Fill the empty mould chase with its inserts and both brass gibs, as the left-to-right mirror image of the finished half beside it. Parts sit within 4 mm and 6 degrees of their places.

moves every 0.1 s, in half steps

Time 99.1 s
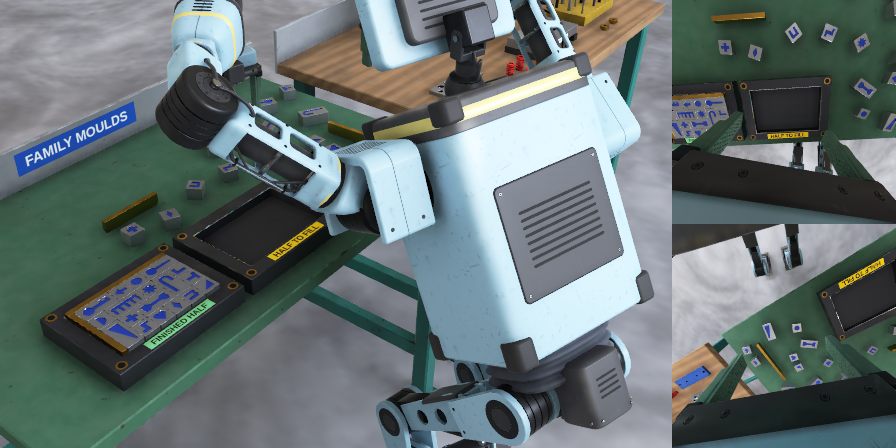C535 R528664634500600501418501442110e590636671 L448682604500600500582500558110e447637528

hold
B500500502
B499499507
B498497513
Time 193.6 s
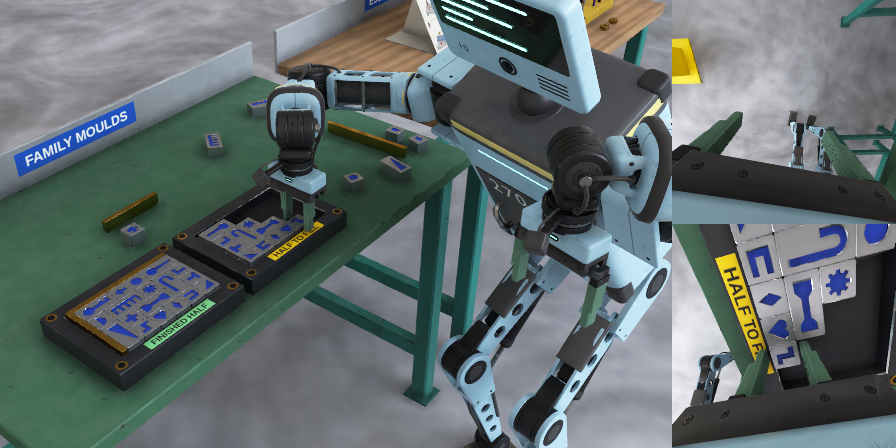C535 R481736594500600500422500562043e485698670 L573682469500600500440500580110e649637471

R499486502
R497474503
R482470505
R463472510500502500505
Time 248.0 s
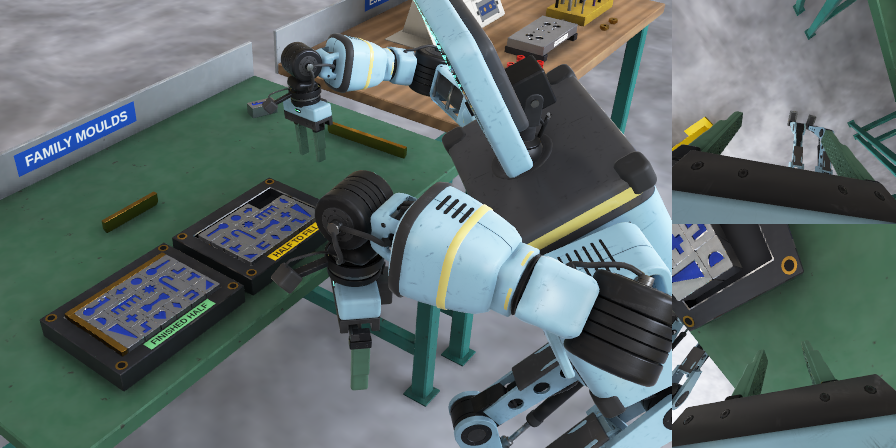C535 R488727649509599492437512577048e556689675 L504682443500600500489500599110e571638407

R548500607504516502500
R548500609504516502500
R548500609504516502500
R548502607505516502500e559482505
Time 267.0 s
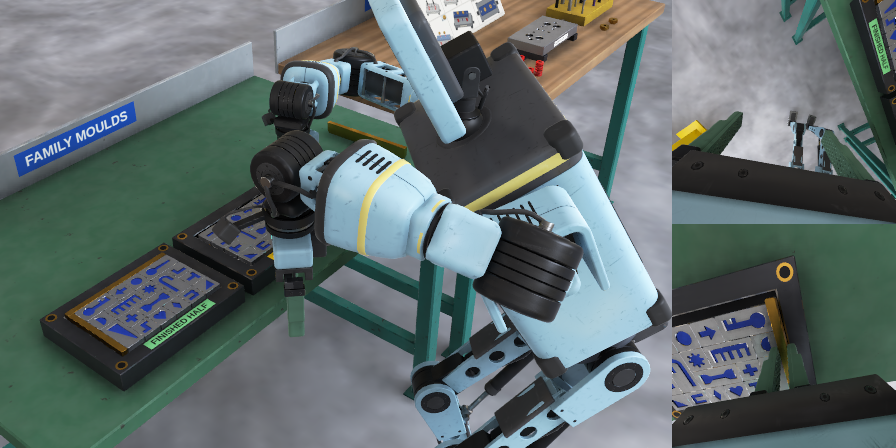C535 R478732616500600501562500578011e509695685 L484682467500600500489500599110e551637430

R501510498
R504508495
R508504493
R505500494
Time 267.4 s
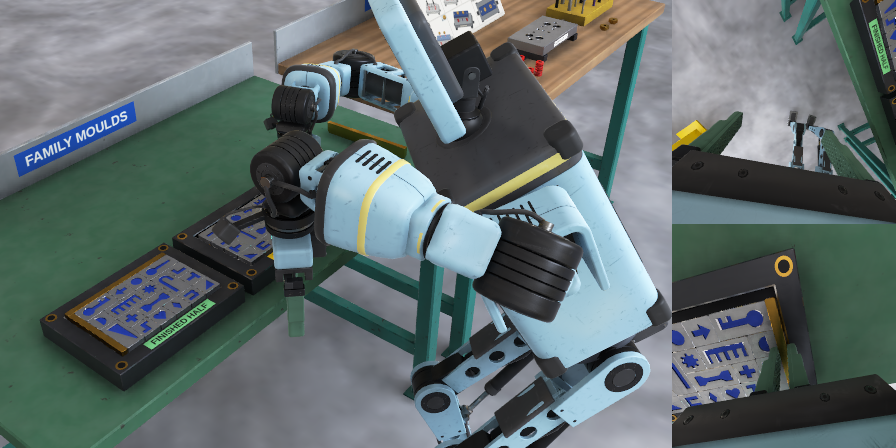C535 R479734615500600501562500578011e509696685 L484682467500600500489500599110e551637430

R502500496498498499510
R501500498498498499508
hold
hold
R500498500
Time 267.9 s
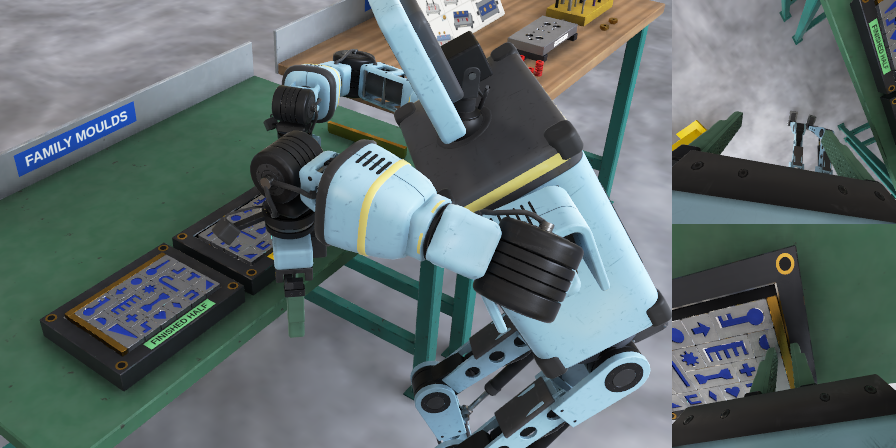C535 R479735615500600500562500579019e509696684 L484682467500600500489500599110e551637430

R500486500
R501474503
R502470516
R503470537500500500505
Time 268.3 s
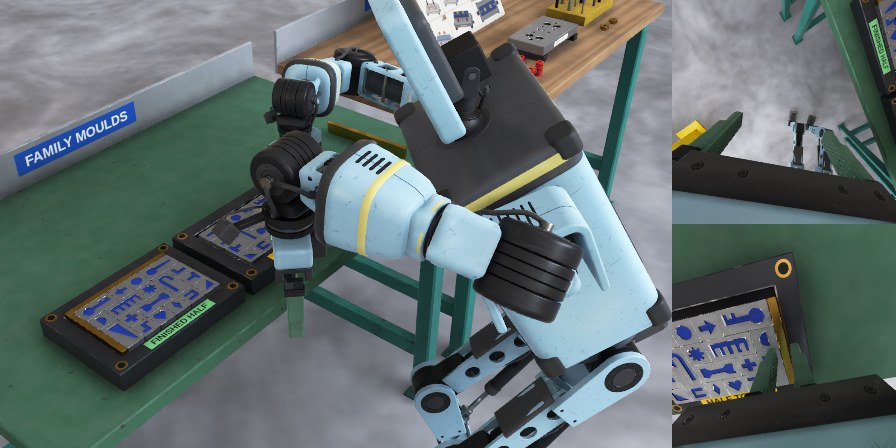C535 R479731615500600500562500579019e510694685 L484682467500600500489500599110e551637430

R505472566
R510476590
R516480606500498500500
R521484610
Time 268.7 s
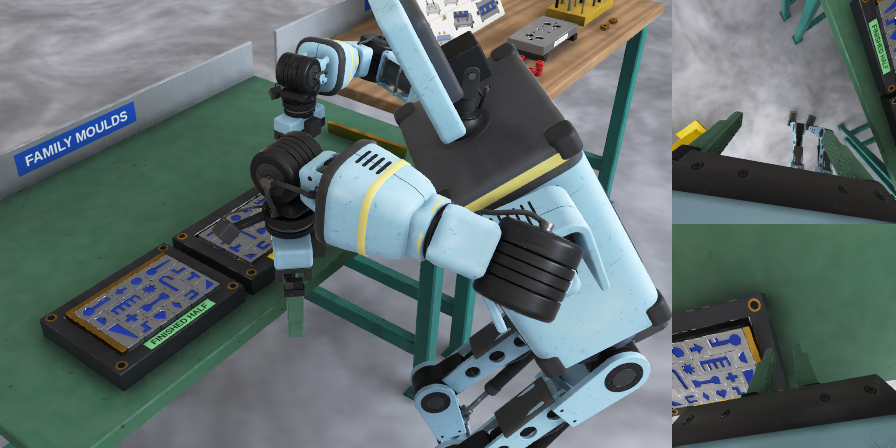C535 R482725634500600500561500579024e526690695 L484682467500600500489500599110e551637430

R524486612
R528486609
R534486610502498501500
R539488608e605476510
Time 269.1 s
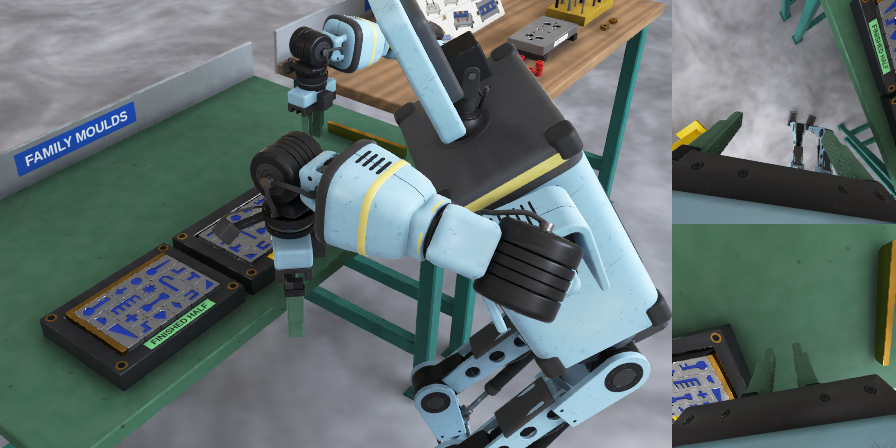C535 R488722659500600500560501580024e551683701 L484682467500600500489500599110e551637430

R545490604e604482503
R550492604e598486496
R555494602500498500500e594488490
R558494596e584488485
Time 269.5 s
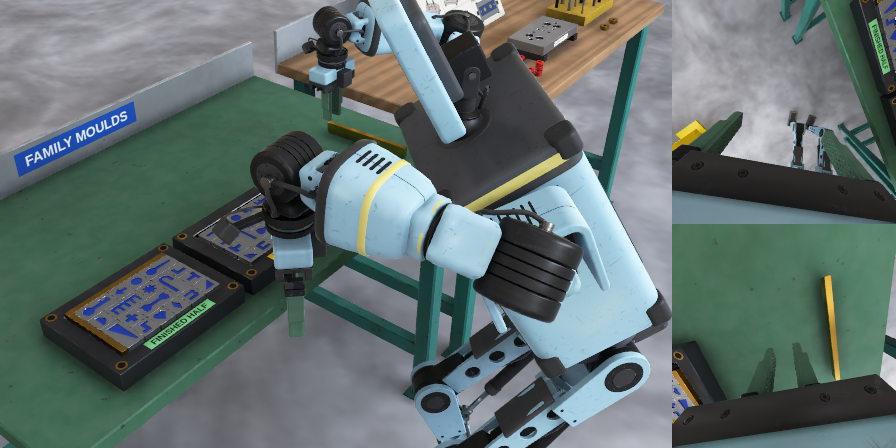C535 R499720682499600499560501580024e573680700 L484682467500600500489500599110e551637430

R555496582e566492484
R547498565501498498500
R536498547
R524500530
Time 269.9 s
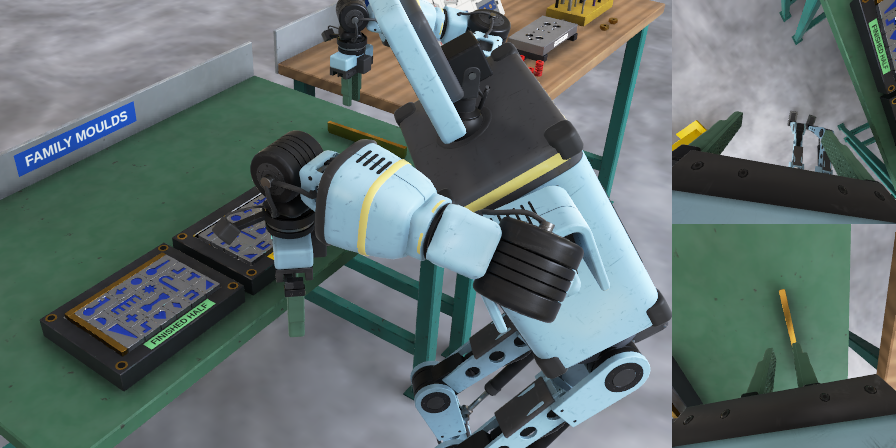C535 R508719696500600499559501581024e586678697 L484682467500600500489500599110e551637430

R511500514
hold
hold
R500500500
hold
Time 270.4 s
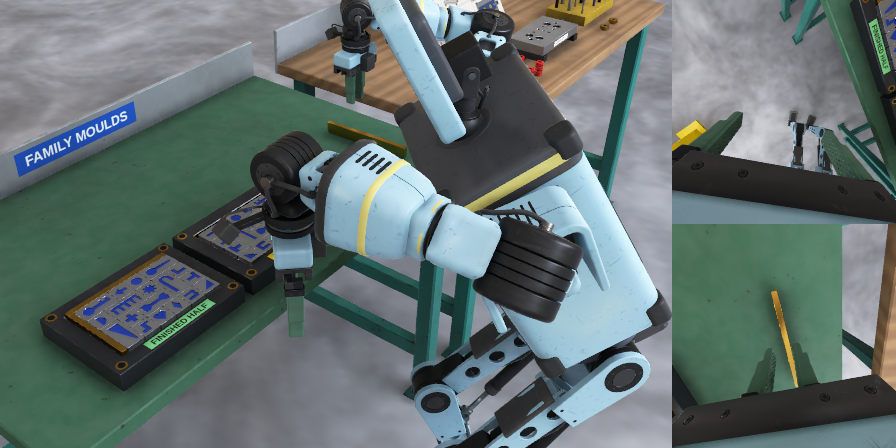C535 R511719698500600499559501581024e587678697 L484682467500600500489500599110e551637430

R505510498
R513526491
R520540485
R523550482e526506490
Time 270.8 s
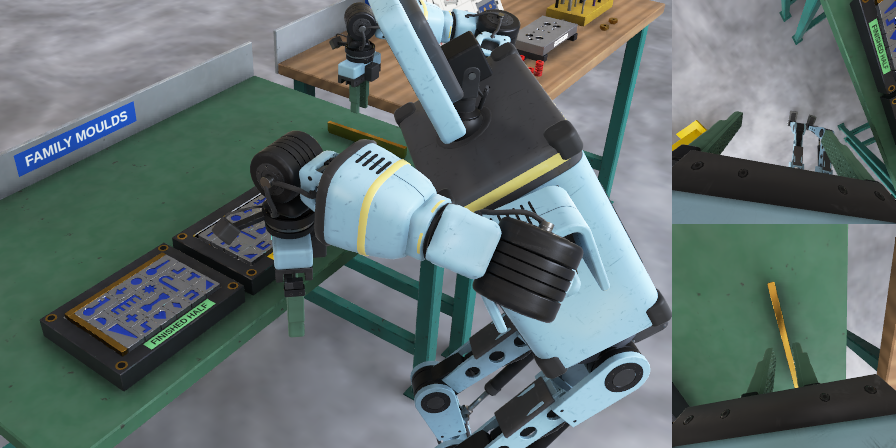C535 R513724696500600499559501581024e590678695 L484682467500600500489500599110e551637430

R523556484e531510490
R520558485
R516554490
R508544497
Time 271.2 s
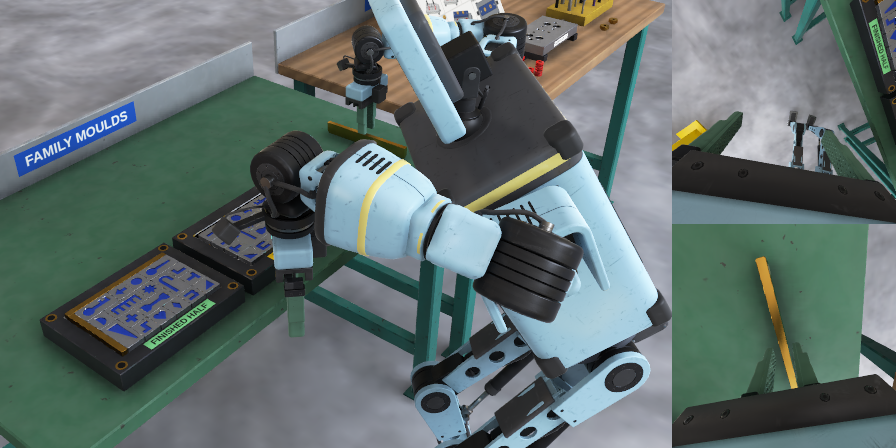C535 R518738693500600499559501581024e595679693 L484682467500600500489500599110e551637430

R502528501
R500516500
R498506499502500501476
R500502500
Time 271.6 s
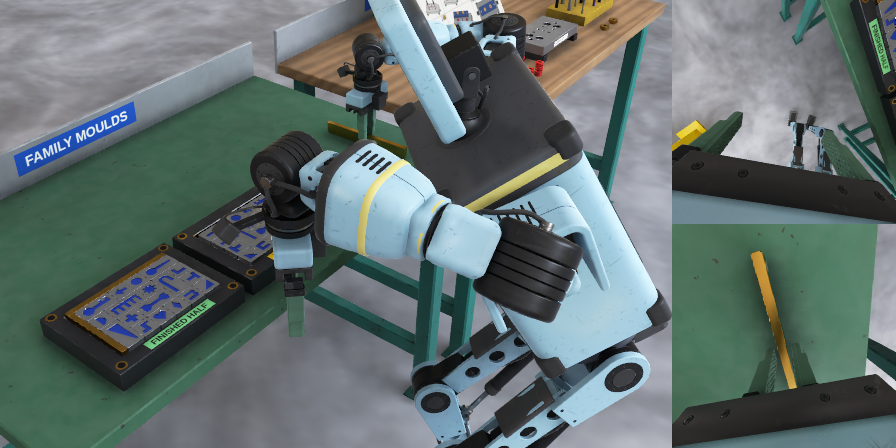C535 R517741693500600500559500581015e595679693 L484682467500600500489500599110e551637430

hold
hold
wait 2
R500492500
R500478500e500504500
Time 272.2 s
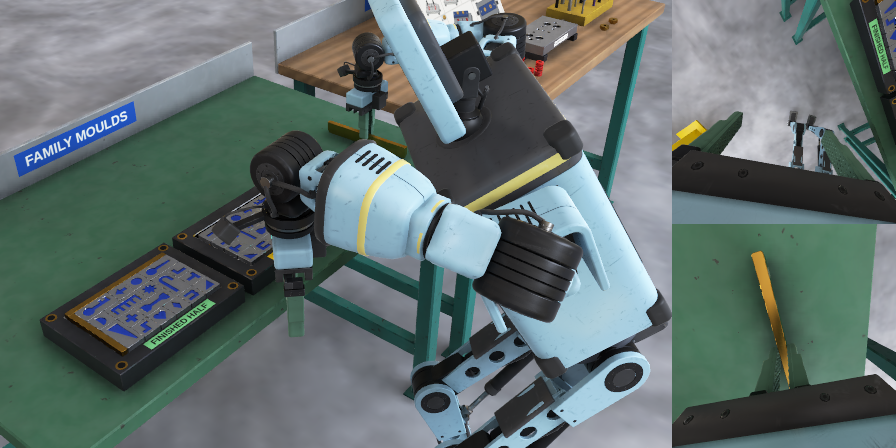C535 R518740693500600500559500581011e595679693 L484682467500600500489500599110e551637430

R497454497500494500500e497504501
R491430491499484502500e495498502
R472426470499472502500e468498512
R442442439500464500500e430504528
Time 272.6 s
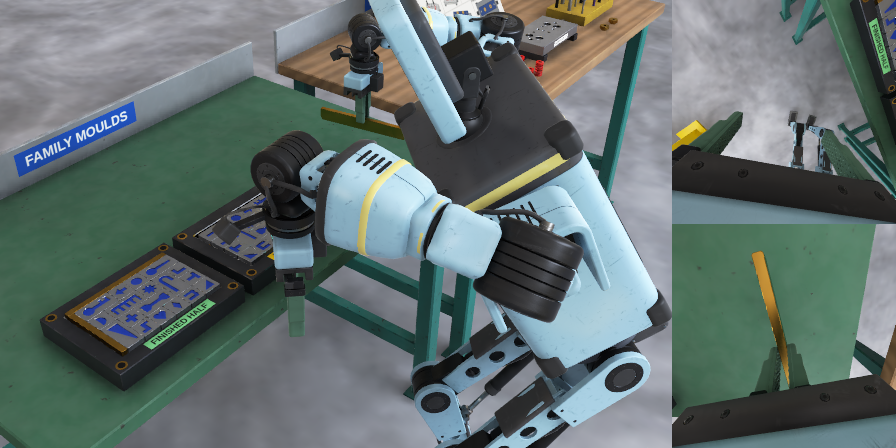C535 R513727689499600500545501589011e593679695 L484682467500600500489500599110e551637430

R418464415500458500500e399508536
R413484406500456500500e379514531
R414492404500454500500
R414492402499456502500
